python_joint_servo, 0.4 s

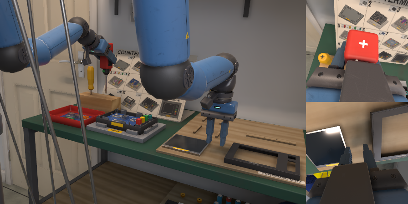R joints 6 7 88 0 -95 -6, 477 -258 49, 0 0 -100, 0 -100 0, 30. L joints 8 9 102 9 -55 -11, 661 274 233, 83 0 -56, -2 -100 -2, 46. Torso joints 823. Base. Camera -306 -431 357, 87 43 -25, 46 -89 4
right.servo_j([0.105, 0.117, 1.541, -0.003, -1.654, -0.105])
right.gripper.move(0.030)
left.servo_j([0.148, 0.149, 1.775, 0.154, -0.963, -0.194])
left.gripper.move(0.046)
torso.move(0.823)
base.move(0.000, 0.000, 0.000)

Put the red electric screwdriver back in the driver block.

right.servo_j([0.106, 0.115, 1.543, -0.002, -1.654, -0.105])
left.servo_j([0.150, 0.137, 1.717, 0.171, -0.895, -0.207])
left.gripper.move(0.036)
